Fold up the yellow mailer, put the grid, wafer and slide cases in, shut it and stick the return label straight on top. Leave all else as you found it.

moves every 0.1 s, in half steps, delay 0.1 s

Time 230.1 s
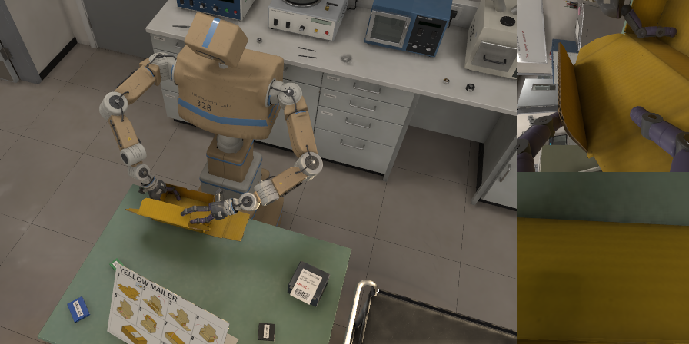C552 R414906514546588488527500596075t500454646i500546647e363814569 L439865477405530490529595513066t500540646i500458647e549842519

R499518504t500497500 L548460494510488514500
Ri500499501 L554472488525488512500
L557480483532490510500i500501500
L561484481535490509500i500499500
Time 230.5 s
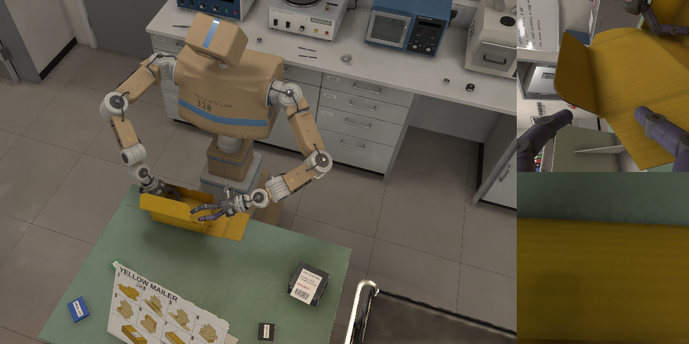C552 R414906514546588488527499596075t500453646i500546647e363814569 L448859475404525485521595525064t500541646i500460646e557842522

L568486478533490508500
L582490475529492507500
L588496480521496505500
L580516513
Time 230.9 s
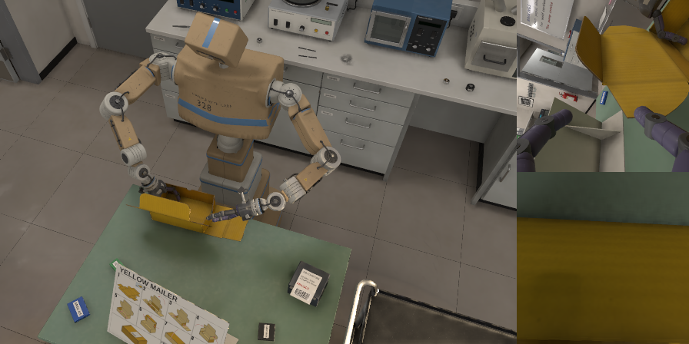C552 R414906514546588488527499596075t500454646i500546647e363814569 L465857469404523485514587548065t500541646i500460646e567841526

L565536551500502500500e565504546
Rt500496501 L555548573492504497500
L552552576491504496500
L550554572492504497500
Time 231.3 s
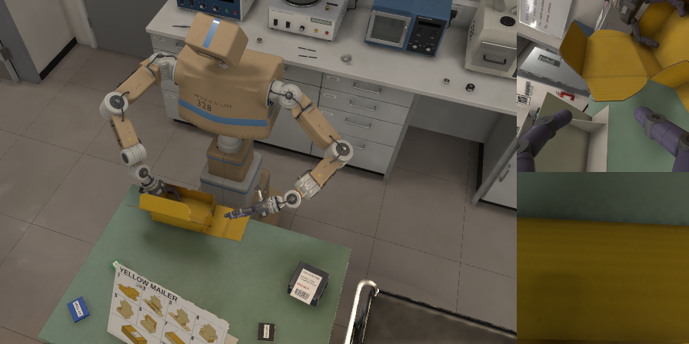C552 R414906514546588487527500596075t500454646i500546647e363814569 L478866481404525485516588545065t500541646i500460646e581841537

Ri500499501 L550558570492504497500
L548560568489504498500
L545564569488506497500
L542568567488506497500
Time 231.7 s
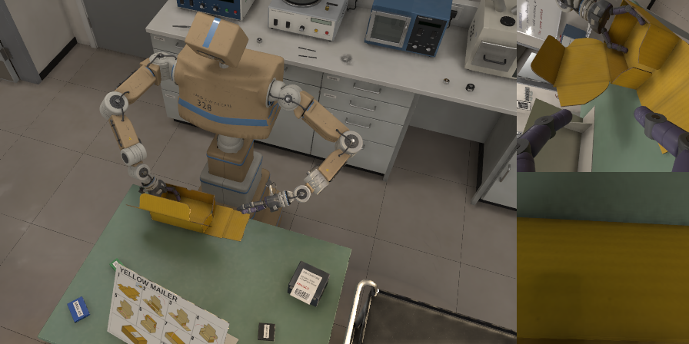C552 R414906514546588487527500596075t500454646i500546646e363814569 L489879495404526486519590539065t500541646i500460646e590840547

L540570563488506497500
L538574562486506496500
Rt500496500 L536578558484506494500
L534584547484506494500
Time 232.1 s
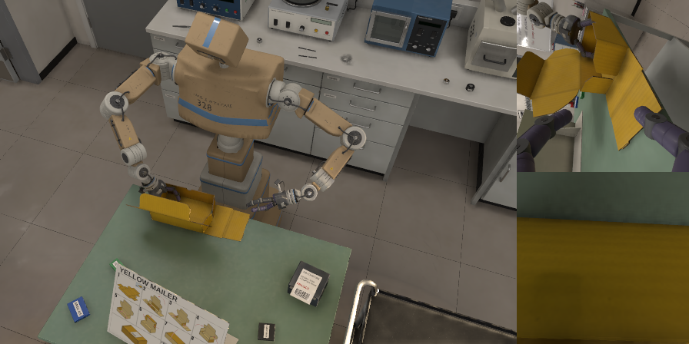C552 R414906514546588487527500596075t500454646i500546646e363814569 L497895507405527487523593529065t500541646i500460646e594840553

L531590536484506494500
L529596525486506496500
L525592517487506494500
L514558507
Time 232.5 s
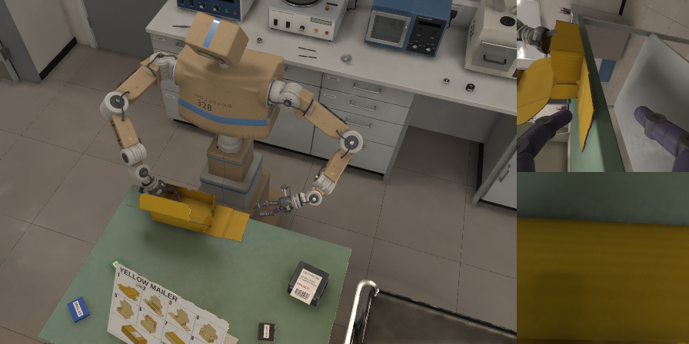C552 R414906514546588487527500596075t500454646i500546646e363814569 L504914512405529488526595518065t500541646i500460646e591849555

hold
hold
hold
hold
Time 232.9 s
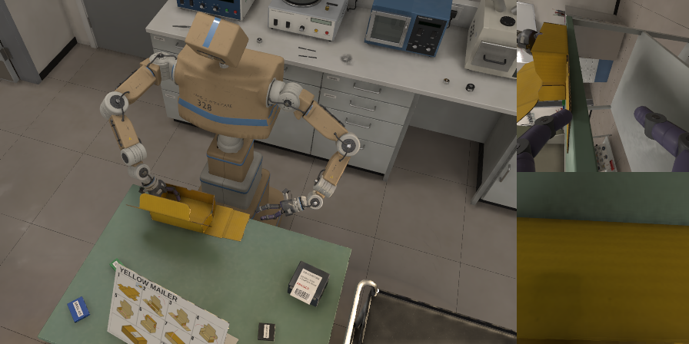C552 R414906514546588487527500596076t500454646i500546646e363814569 L504917513405530488528595517065t500541646i500460646e590850555

hold
Ri500500502 L497498501
hold
L497498501
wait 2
Rt500495500i500500501
L494506498499500502500t500497500i500504500
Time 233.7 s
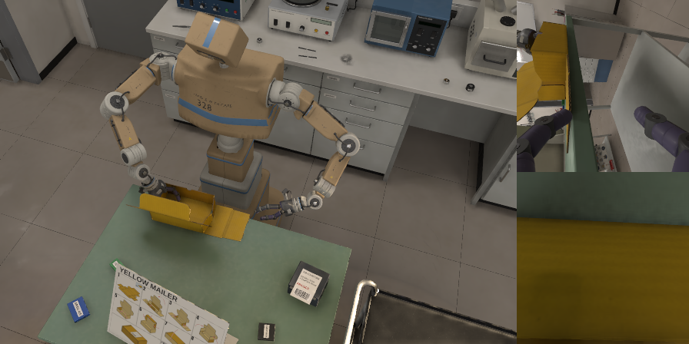C552 R414906514546588488527500596075t500454646i500546647e363814569 L504917512405530488528595517065t500541646i500460646e590850554

L484522492498500506500t500488499i500518498
Rt500496500 L475532488498500511500t500495500i500507500
L470530487499500509500t500485498i500520496
L468520493498500506500t500504501i500493501
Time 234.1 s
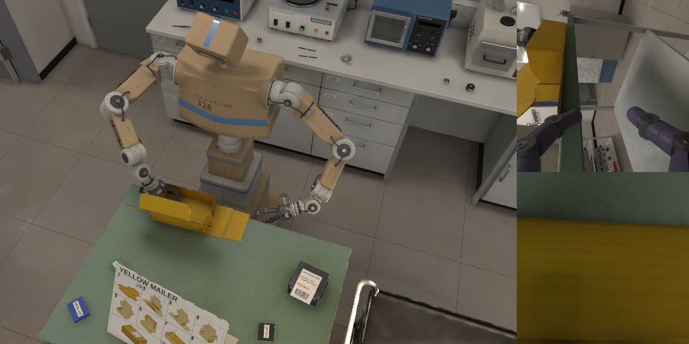C552 R414906514546588488527500596076t500453646i500546646e363814569 L500923510404524488522596516044t500533645i500471645e584858553

L465506498
L466490501
L467476502501502496500
L477464502501504491500e514470483
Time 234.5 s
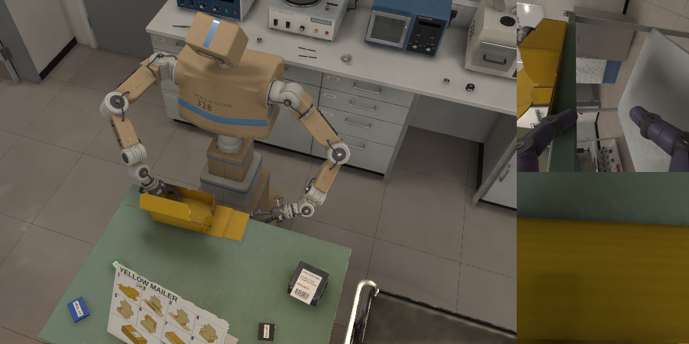C552 R414906514546588488527500596076t500453646i500546646e363814569 L493922510403523489522596515056t500537646i500465646e582860552

L489450502502506489500i500498500e522454481
L493440500502508487500
Rt500497500i500501501 L488436499501510481500i500498500
Rt500497501 L482436498498512477500
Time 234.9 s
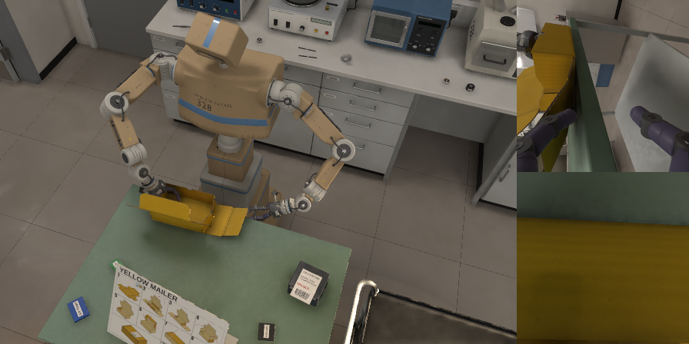C552 R414906514546588488527500596076t500453646i500546646e363814569 L491911510406533494532594515057t500537646i500464646e586850548

L479440495497512476500i500498500
L472442491495514475500i500497500
L466446487492514476500
L461454483490514479500
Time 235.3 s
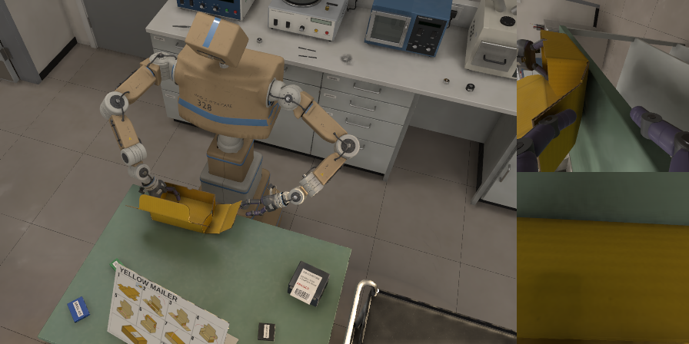C552 R414906514546588487527500596075t500454646i500546646e363814569 L486900508413549500548587508057t500537646i500463646e586842542

L452462485492514487500
L447472489494514498500
Rt500496500i500500502 L444480494493512510500
L442488497493512517500
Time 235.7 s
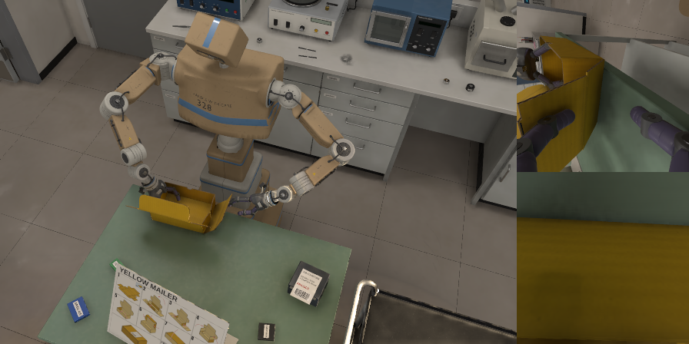C552 R414906514546588487527500596076t500454646i500547646e363814569 L476895505414551505551586498058t500537646i500463646e579843536

L439492498495512521500
Ri500500502 L440492496495512521500
L441492494497512519500i500499501
Ri500500501 L445494496496510517500
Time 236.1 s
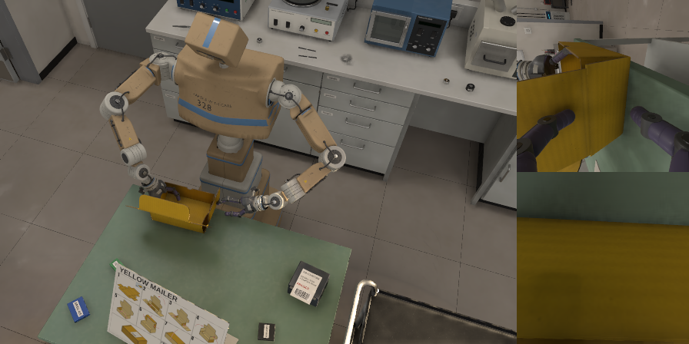C552 R414906514546588488527500596075t500454646i500546647e363814569 L464893504408538512537593492058t500537646i500463646e570849532

L447496496494510516500
L453496495493510510500
L460496495492510502500
L465496495489508491500
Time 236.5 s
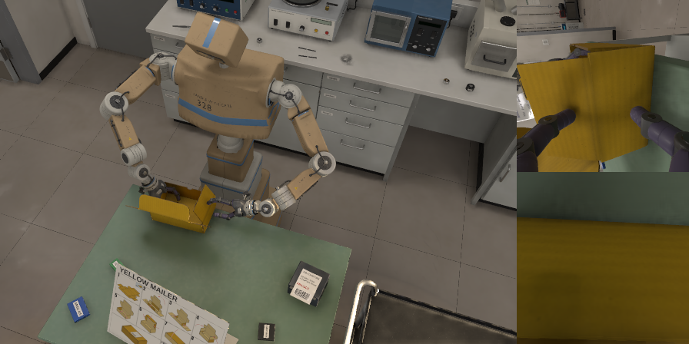C552 R414906514546588487527500596076t500454646i500546647e363814569 L455892503407531518529595486057t500537646i500463647e560852528

L470494494486506478500
L477494494483504467500
L481494499483502464500
L482494502484500463500t500498500i500501500
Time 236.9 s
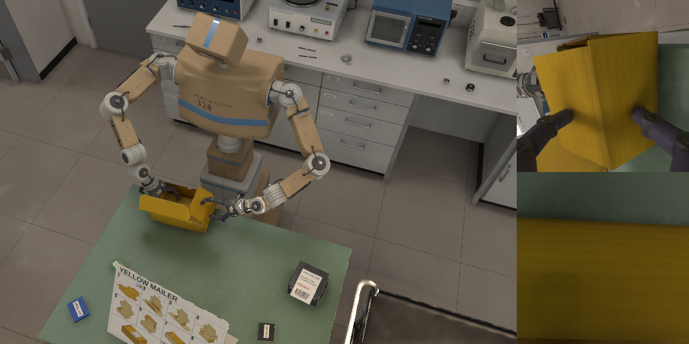C552 R414906514546588487527500596076t500454646i500546647e363814569 L451892502414549517544586475061t500539646i500461647e555845522

L483496503486496464500t500494499i500508499
L485498504486494464500t500492499i500510499e463458475
L486500507486494464500i500509499
L486500507487494462500
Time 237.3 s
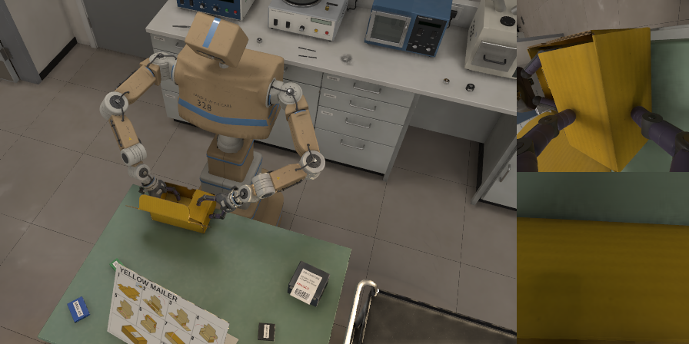C552 R414906514546588487527500596076t500454646i500546647e363814569 L448893502429570509564570469055t500537646i500466646e548838518

L487504508487494462500i500504499
L486506510488494463500i500502500
L486506510488492463500t500495499i500499500
L487504508491494470500t500497500i500497501
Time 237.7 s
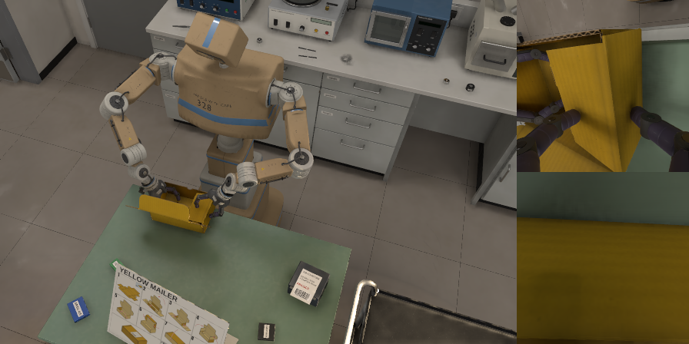C552 R414906514546588487527500596076t500454646i500546646e363814569 L447894503448586500581549467051t500537646i500468646e535830514

Lt500498500i500497501
Li500497501
Ri500499501 L499502504i500498500
Lt500497500i500498500
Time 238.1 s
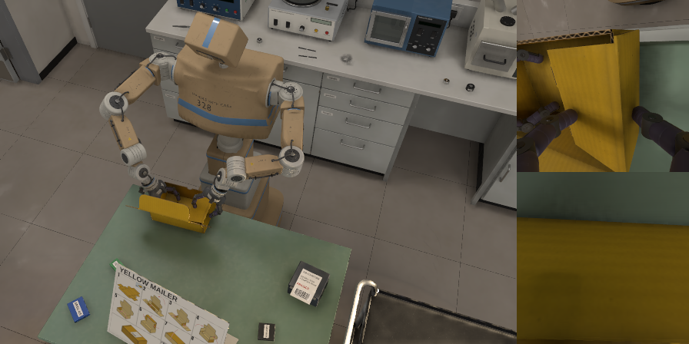C552 R414906514546588487527500596076t500454646i500546646e363814569 L446894503454589497584542467056t500538646i500465647e530828514

hold
L500502507497498493500t500492499i500506499
L502506511496496485500
L502510511495496479500t500492499i500507499
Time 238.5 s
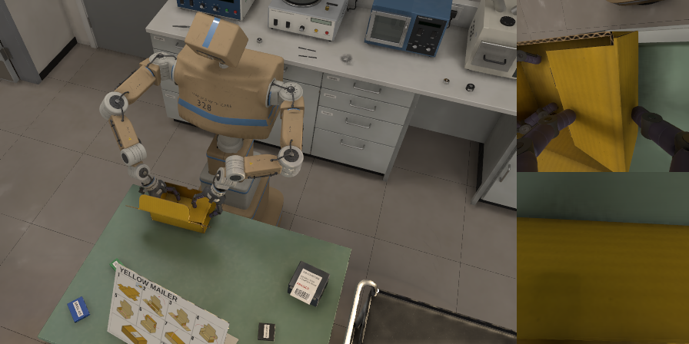C552 R414906514546588487527500596076t500454646i500546646e363814569 L446895504459591495587538467054t500536646i500465646e528827514

L501510506493496478500e453476502
L501510503495496479500e452472504
L503510502495496479500e455474506
Ri500499502 L504512501495496482500t500493499i500506500e457482507
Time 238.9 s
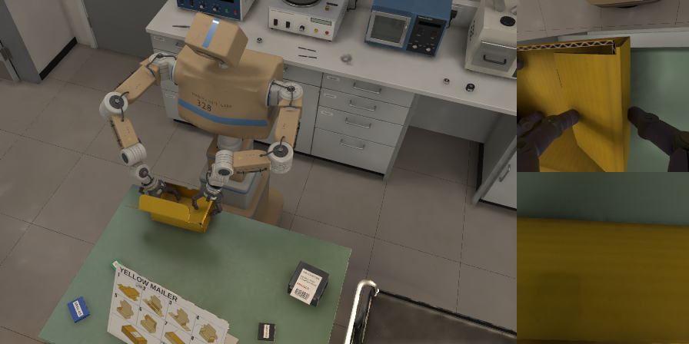C552 R414906514546588487527500596076t500454646i500546646e363814569 L447897504470595491591525468048t500533646i500468646e520824514

L506512499496496485500i500506500e464484507
L506510499496498488500t500494499i500506500e474488507
Rt500497500 L507510500497498491500i500507500e479490505
L508508498t500495500e489494502
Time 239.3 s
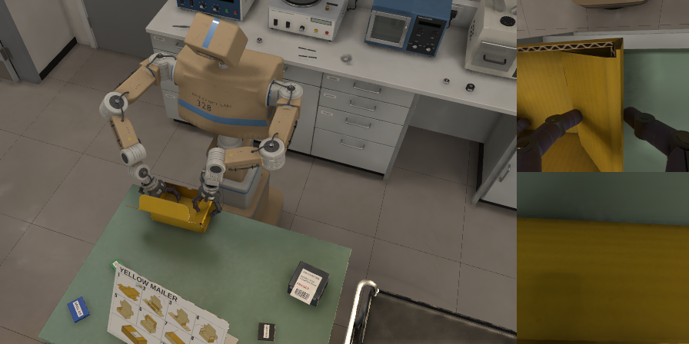C552 R414906514546588488527499596075t500453646i500546647e363814569 L448900504480597488594515469038t500527645i500472646e513819516

L508508498499498497500t500495500i500506500
L511508498t500495500i500506499
Ri500500501 L511506498t500495499i500507499
L509506497t500495499i500509498
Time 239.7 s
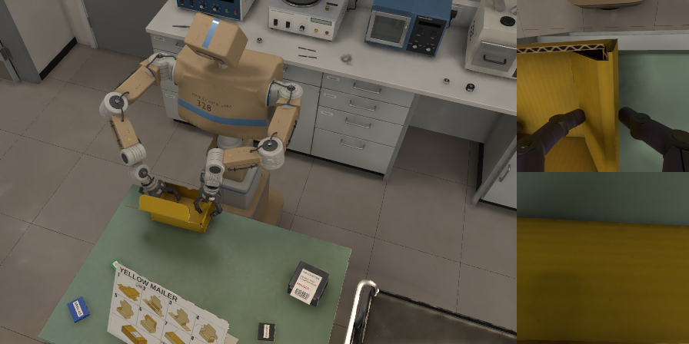C552 R414906514547588488527499596075t500453646i500546647e363814569 L449901503481597488594514469032t500523645i500475646e513819516

L508504498t500495499i500511498
Rt500498501 L508504498t500494499i500512497
L507502500t500494499i500512497
Lt500493498i500513496
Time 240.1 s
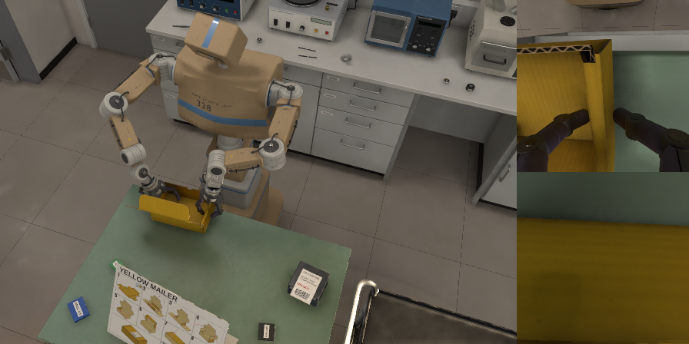C552 R414906514546588487527500596075t500454646i500546647e363814569 L450902503481597488594514469021t500517644i500479645e514820516

Lt500493498i500515495
Lt500493498i500517495
Lt500492498i500518494
Rt500497500 Lt500491497i500519493
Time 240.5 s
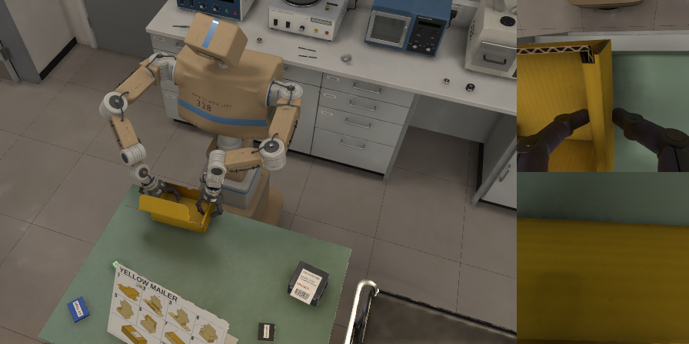C552 R414906514546588487527500596075t500454646i500546647e363814569 L450902503481597488594514469018t500516644i500481645e514820516

Lt500489496i500520493
L503500499t500489496i500521492
L504500501503502507500t500488495i500522491
L507498500505504518500t500487495i500524491
L508498498507504526500i500525490
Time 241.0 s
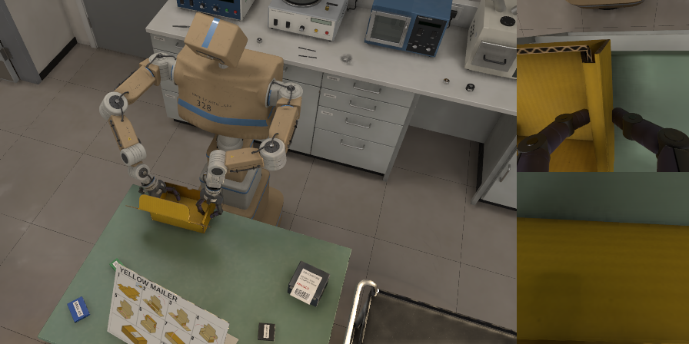C552 R414906514547588487527500596075t500454646i500546647e363814569 L451902503478597489593517469018t500515644i500481645e518821515

L507496500507504529500t500486494i500526488
L507496500509506530500i500529486
L507496500509506530500
Rt500497500 L504494501504502515500t500485494i500533484
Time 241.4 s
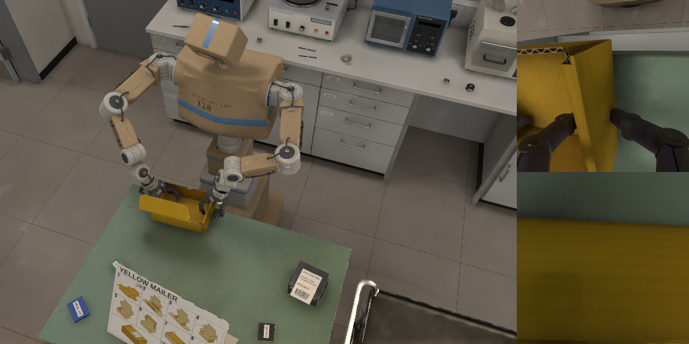C552 R414906514546588487527500596075t500454646i500546647e363814569 L451902503460591495587536467017t500514644i500480646e533827514

Ri500499501 L499494502498498492500t500484494i500534483
L495496504494496477500t500484493i500536481
L495498504492496473500
L496500502492496473500t500482491i500536480
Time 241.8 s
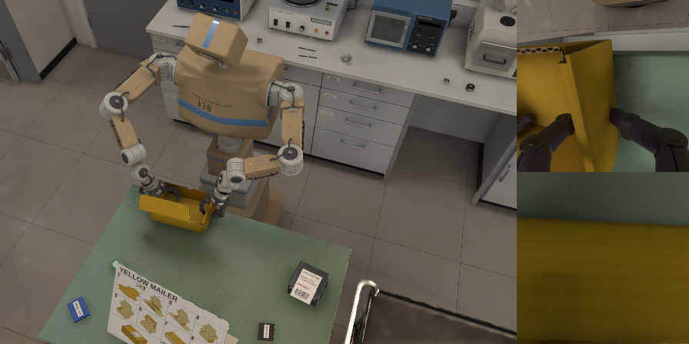C552 R414906514546588487527500596076t500454646i500546646e363814569 L451902503464593494589533468016t500514644i500481647e528825514

L496502502492494473500t500480490i500536479
L499502502495496479500
L502502501497498491500t500477489i500536480
L503502499t500476487i500536480
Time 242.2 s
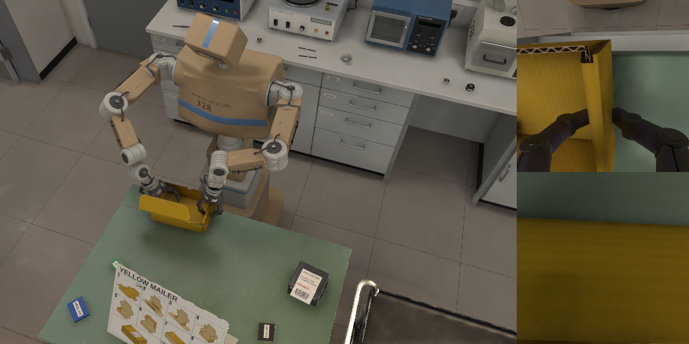C552 R414906514547588487527500596076t500453646i500546646e363814569 L450902503481597488594515469015t500515645i500483645e515821516

Lt500475486i500537479
Lt500477488i500535482
L503500499t500489496i500517494
L503498499t500499500i500501500
hold
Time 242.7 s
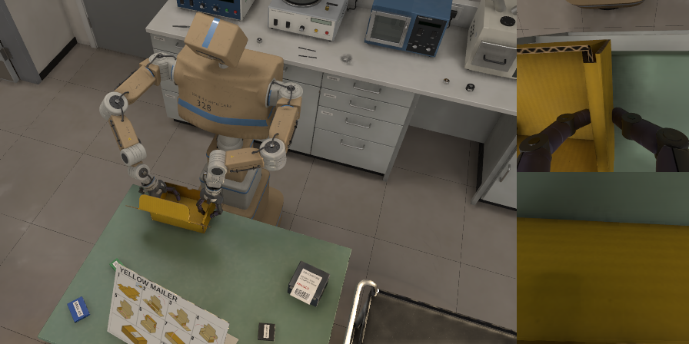C552 R414906514546588487527500596076t500453646i500546646e363814569 L451901503481597488594514469017t500516645i500482645e514820516

Rt500498500i500500501 Lt500499500
hold
Lt500499500i500501500
Rt500498501 Lt500496499i500506499
L502500501t500486494i500521492
L502502501t500475487i500537481
L502504501t500468480i500546470
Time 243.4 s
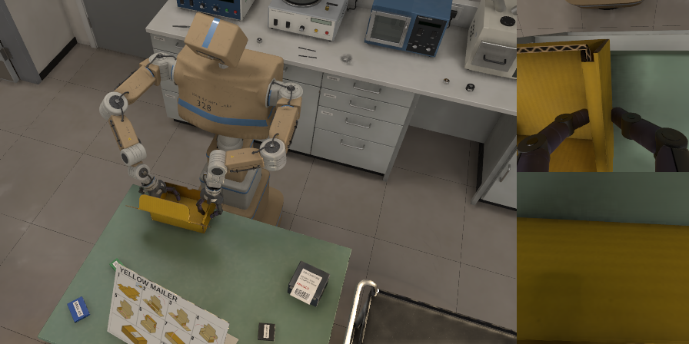C552 R414906514546588487527500596076t500454646i500546646e363814569 L451902503481597488594514470016t500514645i500481645e514821516

L502504501
L502506501
Ri500499502 Li500541474
L497502505t500472483i500533480
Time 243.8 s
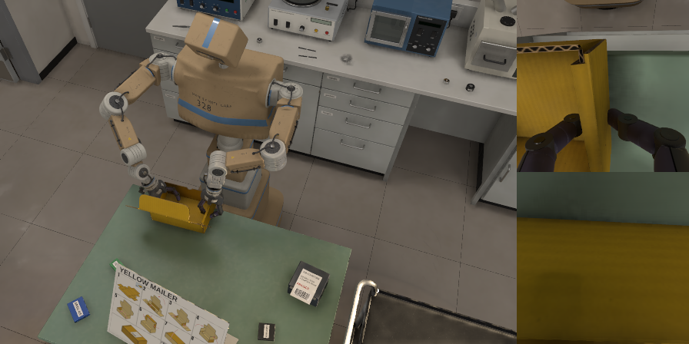C552 R414906514546588487527500596076t500454646i500547646e363814569 L451902502482598487594514470002t500510643i500491642e515821516

hold
L495504504i500534478
hold
hold
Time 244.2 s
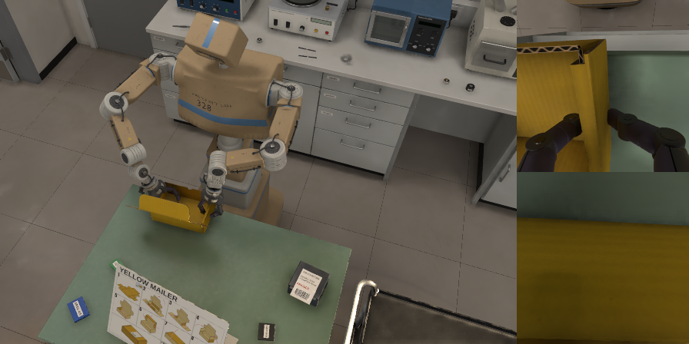C552 R414906514546588487527500596075t500454646i500546647e363814569 L451902502482598487594513470002t500510643i500491642e515821516

R498502506501502503500
R497488508i500499501
R499470504497502501500
R503450502497502498500t500502499i500496499
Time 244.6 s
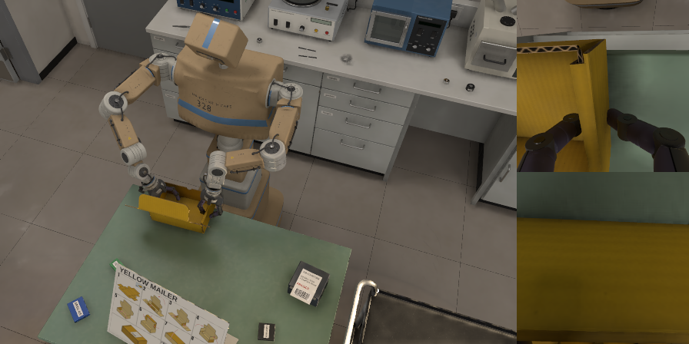C552 R413904514545588487528500596076t500452647i500545648e362812570 L451902502482598487594514470002t500510643i500490642e514821516

R507436500497502493500t500508499i500489498
R511428498498500489500t500503500i500497499
R512426496496500488500t500499500i500504500
R514428493497500486500 L501504503
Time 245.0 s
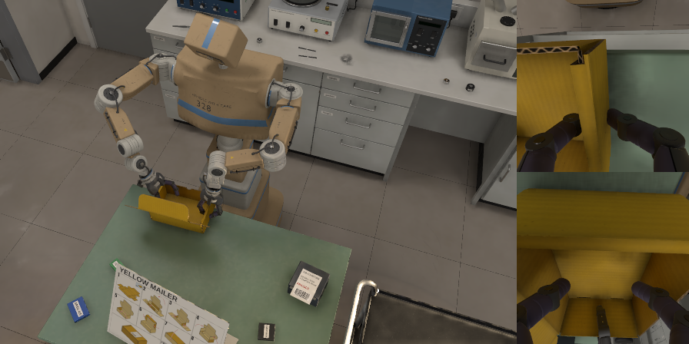C552 R415890513551585484529501596068t500456646i500540647e359806573 L451902502482597487594514470002t500510643i500491642e514821516

R531454487495500479500 L502502497500502500500
R548480479492502473500 L503502488500504500500
R556496477491502467500 L506502480500504500500
R557498476489504466500i500501500 L507500478500504500500
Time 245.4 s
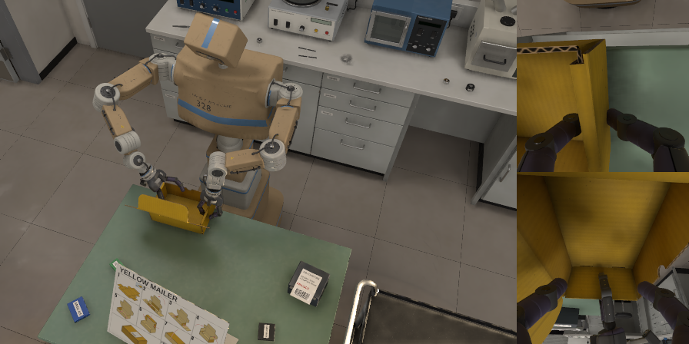C552 R423884509564574480530500596074t500454646i500545647e357810573 L451902500482598488594513468002t500509643i500490643e515821516

R559498477489504466500 L508500481500504500500
R557498476489504466500 L507500483
R559498477489502466500 L507500490500502500500
R560500475488504468500
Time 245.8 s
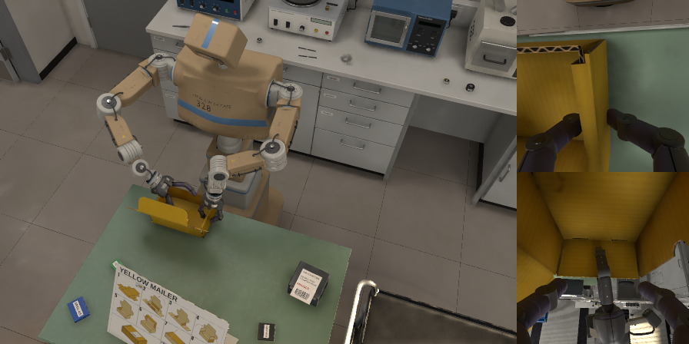C552 R435883503579555474531500595075t500454646i500546647e358822572 L452902496482598488593513466002t500509643i500490643e515820515

R563504478493502478500
R563510482
R552514487
R534514492
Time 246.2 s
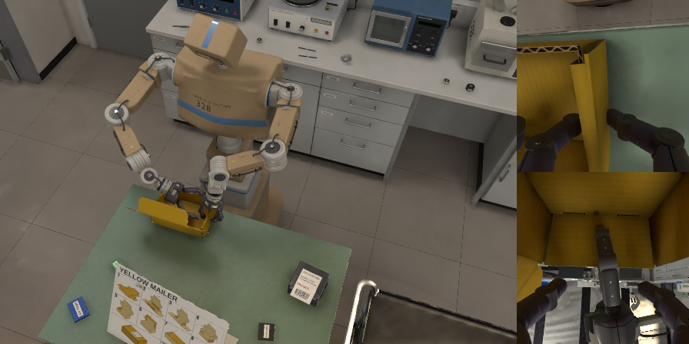C552 R446884499584547472532499595075t500454646i500546647e364829569 L452902496482598488593513465002t500509643i500490643e515820515

R519510496 L501500503
hold
hold
hold
hold
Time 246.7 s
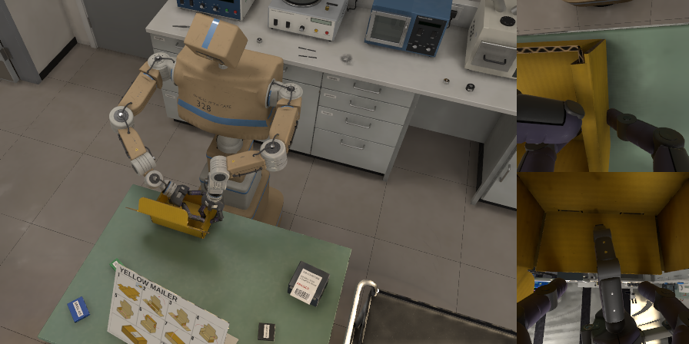C552 R450886498584547472532500595075t500454646i500546647e368831567 L452902496482598488593513465002t500509643i500490643e515820515

hold
R502496501
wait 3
R501504503
R499512504500502500500
R499514504
R501512503
